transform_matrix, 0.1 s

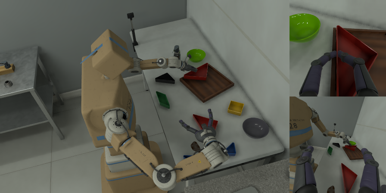R 410 -234 305, -10 99 -7, 99 11 13, 126, tips 0 -74 146, 0 74 147. L 601 365 54, 74 23 -64, 37 -92 10, 0, tips 0 5 145, 0 -8 145. Base. Camera 152 -960 1290, 3 68 -73, 98 -16 -11
right matrix: -0.141 0.985 -0.097 0.410 0.056 0.106 0.993 -0.234 0.988 0.135 -0.070 0.305; gripper: 0.126; thumb: 0.000 -0.074 0.146; index: 0.000 0.074 0.147
left matrix: 0.563 0.374 0.737 0.601 0.315 -0.922 0.227 0.365 0.764 0.104 -0.636 0.054; gripper: 0.000; thumb: 0.000 0.005 0.145; index: 0.000 -0.008 0.145
base: 0.000 0.000 0.000

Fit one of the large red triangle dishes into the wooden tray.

right matrix: -0.142 0.985 -0.097 0.410 0.056 0.106 0.993 -0.234 0.988 0.135 -0.070 0.305
left matrix: 0.562 0.372 0.739 0.600 0.315 -0.922 0.225 0.364 0.765 0.106 -0.635 0.043; thumb: 0.000 -0.019 0.130; index: 0.000 0.027 0.121
